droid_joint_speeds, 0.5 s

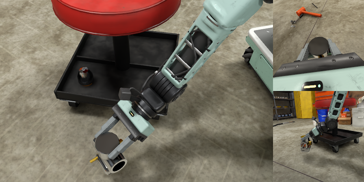R joints -25 70 -15 93 -12 -45 20, 903 76 159, 82 33 -47, 37 -93 0, 60. Torso joints 49. Camera 887 430 775, -12 -64 -76, -98 22 -2

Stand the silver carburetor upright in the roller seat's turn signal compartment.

[-0.12, -0.25, -0.10, 0.44, 0.23, -0.11, -0.02, 0.55, -0.001]
